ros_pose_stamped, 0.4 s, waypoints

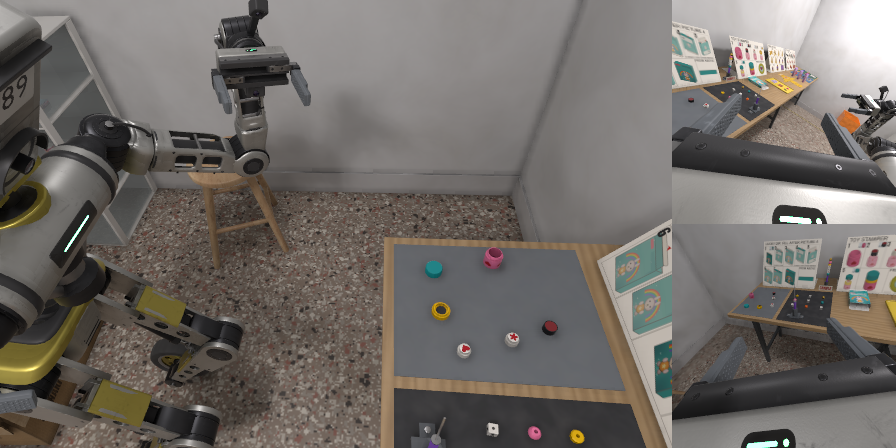R 259 -326 286, 89 34 -29, 39 -91 13, 110. L 408 167 344, 43 -90 -7, -89 -43 16, 110. Base. Camera 587 -387 691, -11 66 -74, 99 10 -6
right_pose: {position: {x: 0.2591, y: -0.3258, z: 0.2861}, orientation: {x: -0.778, y: -0.200, z: -0.592, w: 0.067}}
right_gripper: {position: 0.1100}
left_pose: {position: {x: 0.4085, y: 0.1673, z: 0.3444}, orientation: {x: 0.649, y: -0.338, z: 0.545, w: 0.410}}
left_gripper: {position: 0.1100}
base: {forward: 0.0000, left: 0.0000, turn_left: 0.000}

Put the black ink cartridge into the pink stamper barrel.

right_pose: {position: {x: 0.2591, y: -0.3258, z: 0.2851}, orientation: {x: -0.778, y: -0.200, z: -0.592, w: 0.067}}
left_pose: {position: {x: 0.4084, y: 0.1668, z: 0.3440}, orientation: {x: 0.649, y: -0.338, z: 0.545, w: 0.410}}
base: {forward: 0.0762, left: -0.0081, turn_left: -0.205}
